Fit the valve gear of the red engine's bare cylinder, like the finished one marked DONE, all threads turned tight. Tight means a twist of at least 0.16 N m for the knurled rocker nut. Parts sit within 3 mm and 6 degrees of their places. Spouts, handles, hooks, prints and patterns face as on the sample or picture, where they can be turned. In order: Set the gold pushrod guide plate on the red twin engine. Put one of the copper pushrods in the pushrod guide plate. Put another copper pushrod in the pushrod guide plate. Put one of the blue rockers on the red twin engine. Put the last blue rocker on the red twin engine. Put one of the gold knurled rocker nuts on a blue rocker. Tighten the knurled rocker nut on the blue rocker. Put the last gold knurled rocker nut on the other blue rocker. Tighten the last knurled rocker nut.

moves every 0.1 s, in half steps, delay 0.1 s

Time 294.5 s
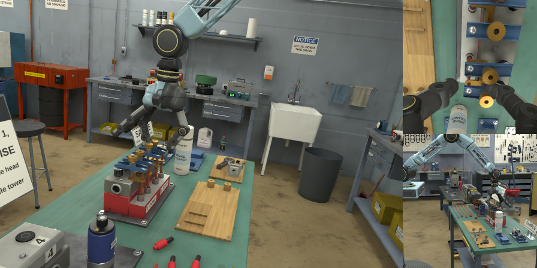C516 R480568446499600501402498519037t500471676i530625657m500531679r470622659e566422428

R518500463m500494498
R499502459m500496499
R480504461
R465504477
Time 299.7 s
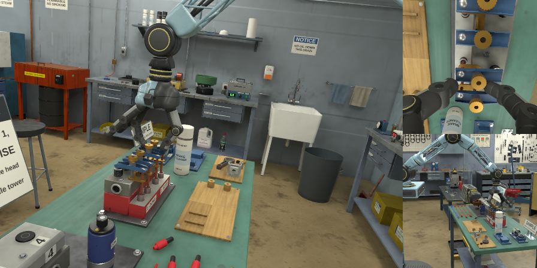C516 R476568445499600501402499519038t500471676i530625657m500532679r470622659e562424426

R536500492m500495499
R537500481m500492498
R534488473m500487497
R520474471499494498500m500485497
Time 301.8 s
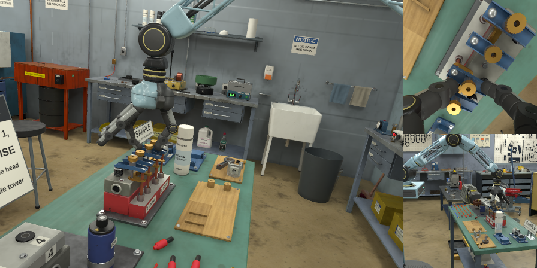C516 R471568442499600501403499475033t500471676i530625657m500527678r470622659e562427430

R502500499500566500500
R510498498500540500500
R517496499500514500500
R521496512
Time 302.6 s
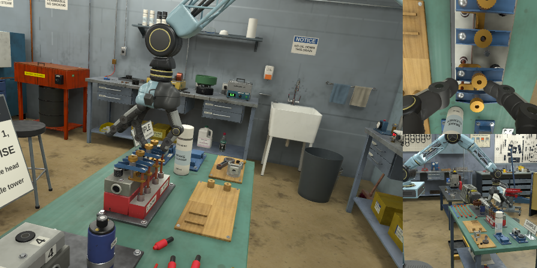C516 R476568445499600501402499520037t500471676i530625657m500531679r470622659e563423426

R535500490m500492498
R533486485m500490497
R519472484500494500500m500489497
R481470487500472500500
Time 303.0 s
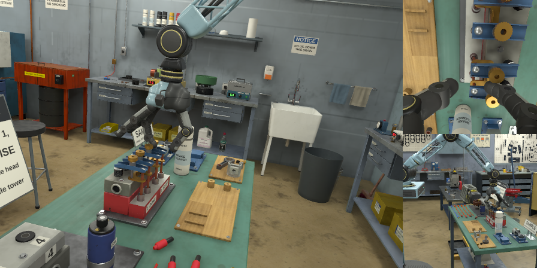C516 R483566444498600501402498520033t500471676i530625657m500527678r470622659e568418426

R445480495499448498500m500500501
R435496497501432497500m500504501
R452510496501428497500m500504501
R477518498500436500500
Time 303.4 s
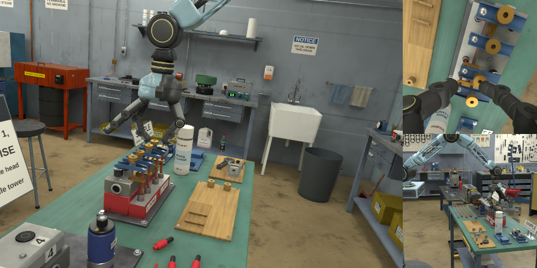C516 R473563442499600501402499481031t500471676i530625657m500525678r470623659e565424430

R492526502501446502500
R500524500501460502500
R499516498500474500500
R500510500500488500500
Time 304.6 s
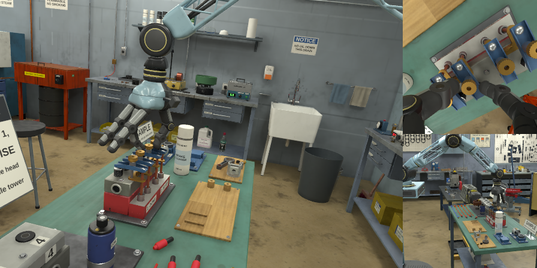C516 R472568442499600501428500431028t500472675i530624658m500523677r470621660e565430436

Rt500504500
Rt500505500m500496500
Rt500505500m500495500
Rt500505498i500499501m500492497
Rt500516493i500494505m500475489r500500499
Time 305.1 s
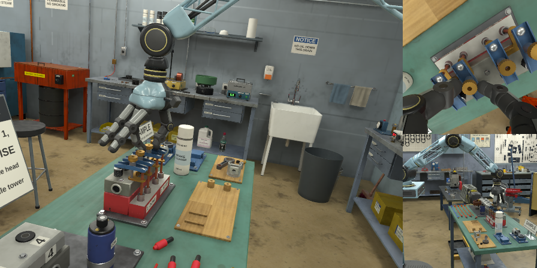C516 R472568442499600501428500431020t500477676i530625657m500520679r470621660e565430437

Rt500526487i500493506m500461478r500496503
Rt500529485i500492506m500457474r500493505
Rt500529486i500492506m500457475r500494504
Ri500492506r500497502
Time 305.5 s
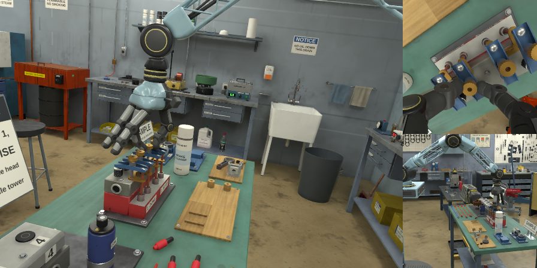C516 R472569442499600501428500430016t500479675i530616664m500518677r470609669e565430437

Ri500492505r500499500
Ri500492505
R498498501500504500500i500492505
R498498501500518500500i500492505
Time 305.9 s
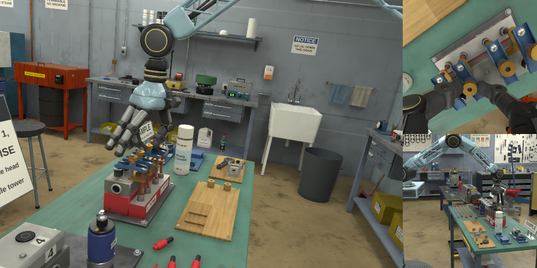C516 R472569442499600501428500431016t500479675i530607670m500518677r470603673e565430437

R497498499500534500500i500492504r500505497e496496491
R498498501500542500500i500492504
R498496501500544500500
R498496501500544500500
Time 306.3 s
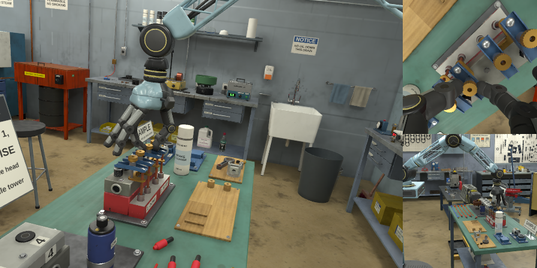C516 R472569442499600500412499453016t500479675i530597675m500518677r470607671e564429434

R498498501501544502500
R498498501501544502500
R500498500500544500500t500526488i500498501m500461479
R500498500500544500500
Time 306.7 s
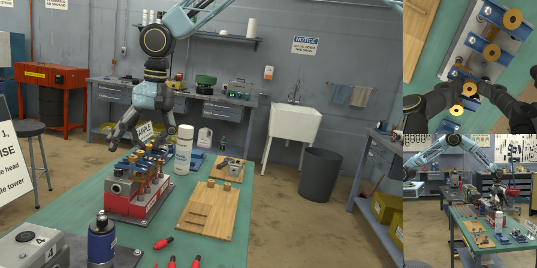C516 R472569442499600501401499484016t500479675i530595676m500518677r470608671e562427430

R500496500500544500500t500529486m500457475
R500496500500544500500
R500498500500544500500
R499498498500542500500
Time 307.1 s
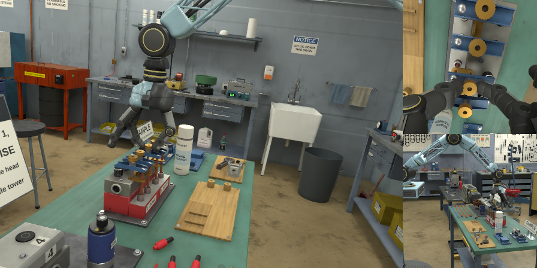C516 R472569442499600501401499516016t500479675i530594677m500518677r470608671e561426426

R499498498500540500500
R499496498500532500500
R500496500500522500500
R500500500500494500500
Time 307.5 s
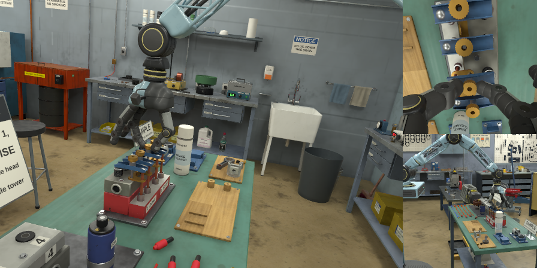C516 R471569442499600501408499538016t500479675i530594677m500518677r470608671e559425423

hold
hold
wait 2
Rt500519492m500471486
Rt500505499m500492498
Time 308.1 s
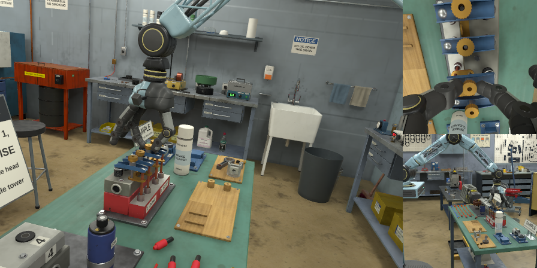C516 R471569442499600501405499533016t500479675i530594677m500518677r470608671e559425423

Rt500499500m500500501
Rm500500499
Rt500500499m500500499
Rt500500499m500500499
Rt500497500m500503500
Rt500496500m500503500
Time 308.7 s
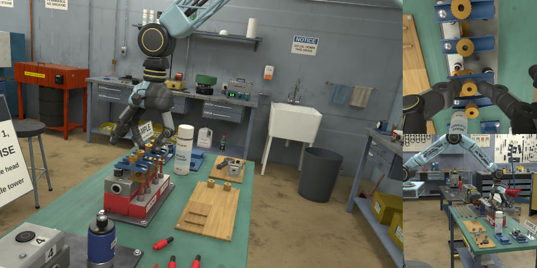C516 R471569442499600501406499533021t500476675i530594677m500521677r470608671e559425423

hold
Rt500499500i500513494m500502500r500507495
Rt500499500i500519489m500502500
Ri500522486r500513490
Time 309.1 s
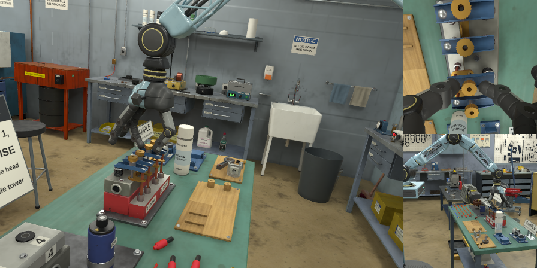C516 R471569442499600501406499533028t500473675i530602674m500524678r470610669e559425423

Ri500517488m500502500r500509492
Ri500512491r500509493
Ri500506495r500506495
R500496500
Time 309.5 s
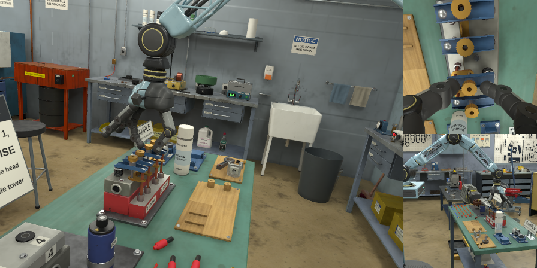C516 R471569442499600501406499533030t500472675i530623659m500526678r470623659e559425423

R500488500i500501498r500502498
R502472499
R506452499502500504500i500503497
R515436500503500507500t500496500m500503500
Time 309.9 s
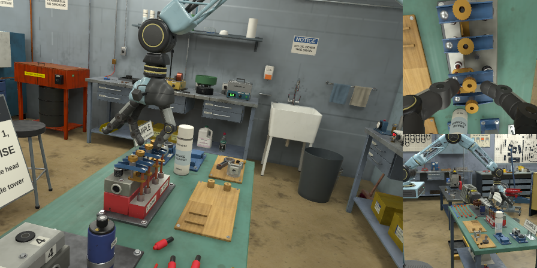C516 R472565442499600501406498533030t500472675i530620661m500526678r470624657e560424423

R533436500508500516500t500493500i500505496m500507500
R548444500514500525500t500490500i500505496m500510500
R559450499516500530500t500489500i500502498m500511500
R560456501516500530500t500488500m500511500
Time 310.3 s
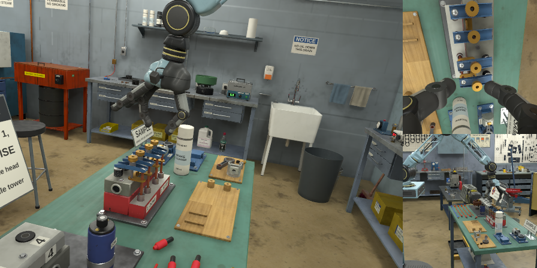C516 R480551442481598510407479532049t500463675i530624657m500536678r470625657e576405415

R559460504516500530500t500488500i500501499m500511500
R555464501515500528500t500488500m500511500
R548466500514500525500t500487500m500512500
R538474500509500520500t500487500m500512500
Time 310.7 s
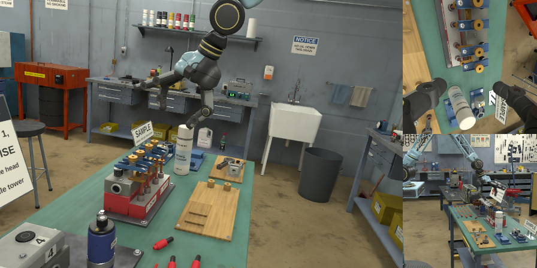C516 R492542443461590520414457528076t500450676i530623658m500549678r470625657e589392403

R525484502506500513500t500487500m500512500
R516490501503500507500t500488500m500511500
Rt500490500m500509500
hold
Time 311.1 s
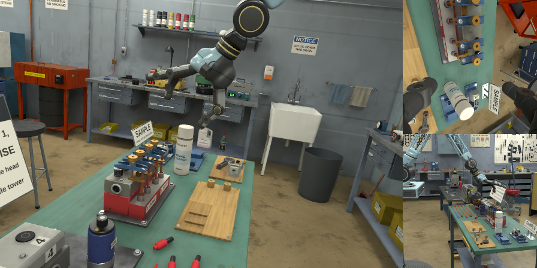C516 R495540443455586522418450527101t500437676i530623658m500562678r470625657e592389399

hold
hold
hold
hold
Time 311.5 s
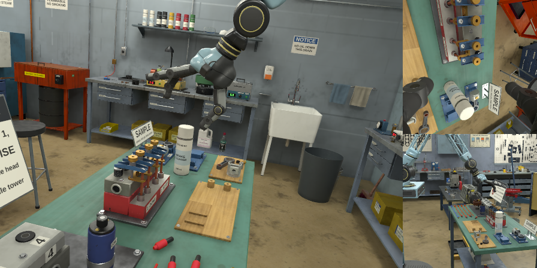C516 R495540443455586522418450527109t500432676i530623658m500565678r470625657e592389398

hold
hold
hold
hold
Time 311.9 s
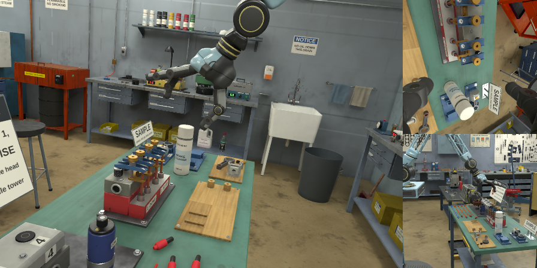C516 R495540443455586522418450527109t500432676i530623658m500565678r470625657e592389398

hold
hold
hold
hold
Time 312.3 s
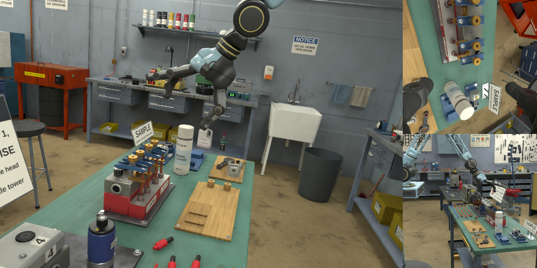C516 R495540443455586522418450527109t500432676i530623658m500565678r470625657e592389398

done
